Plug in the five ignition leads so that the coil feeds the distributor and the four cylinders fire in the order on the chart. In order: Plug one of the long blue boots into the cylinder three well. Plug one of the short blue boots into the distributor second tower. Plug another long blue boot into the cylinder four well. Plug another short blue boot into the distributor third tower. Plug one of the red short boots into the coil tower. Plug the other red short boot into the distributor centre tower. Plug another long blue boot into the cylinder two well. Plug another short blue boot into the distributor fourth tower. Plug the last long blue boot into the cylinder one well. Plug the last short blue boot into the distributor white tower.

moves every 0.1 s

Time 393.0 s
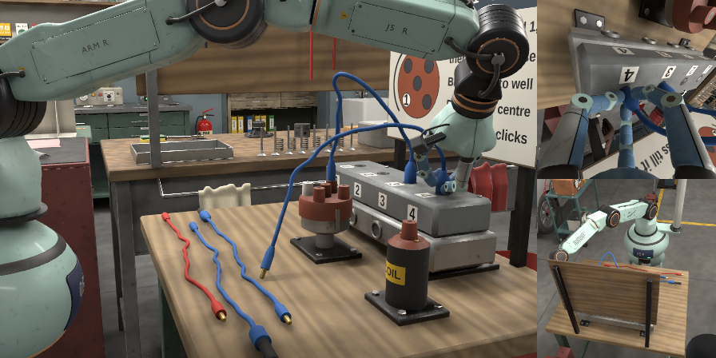C512 R571547457497585552500447585013t500488643i516507644m486507643e488482434

R500499502
R500498502
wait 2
R500500501t500514492i478491487m520490488
R500501501t500503498i494498498m505498498
Rt500499500i501501500m499501500
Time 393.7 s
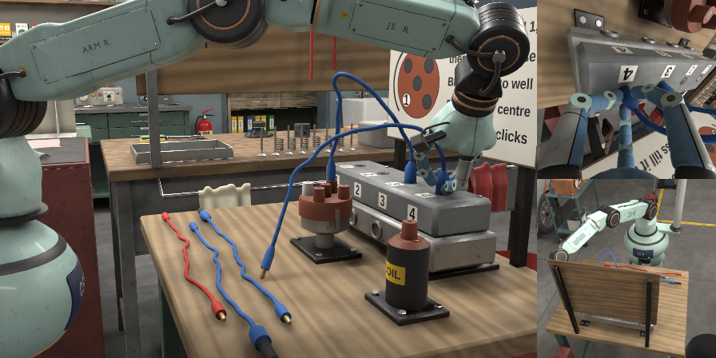C512 R571546457497585552500448585016t500486644i517506645m485506644e488482434

R500499500t500497500i503502500m497502500
R500496499t500493500i505504500m495504500
R500490497t500477502i517512501m482512502
R500482493i515512501
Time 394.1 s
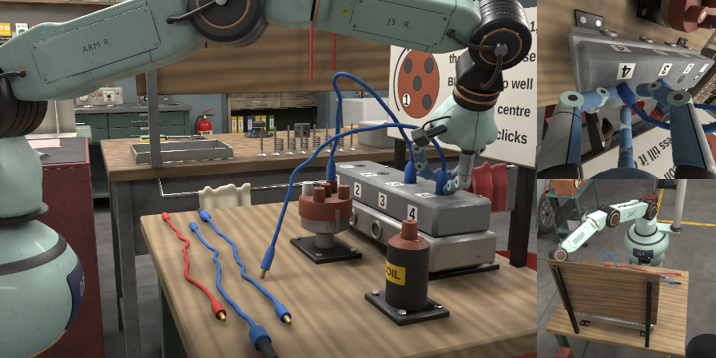C512 R571543456497585552500448585043t500470645i527513646m475513645e488482434

R499476487i510509502m488508502
R489479479497503501500i503504501m495504501
R477487471495506502500
R463497468492509503500
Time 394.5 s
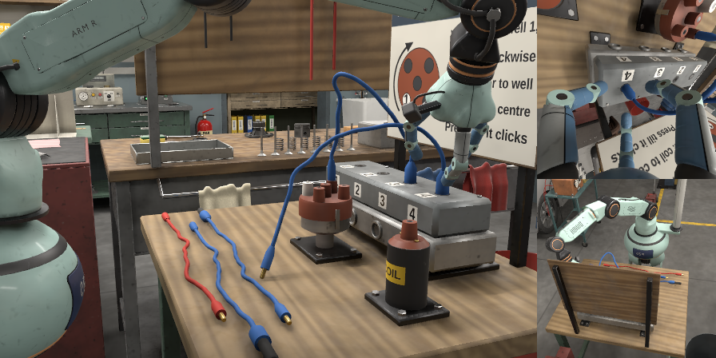C512 R565536446498588548507452588061t500461646i534519647m467519647e483471431

R452506471490512504500
R445510482489513504500
R440512494488514504500
R438512504488514504500
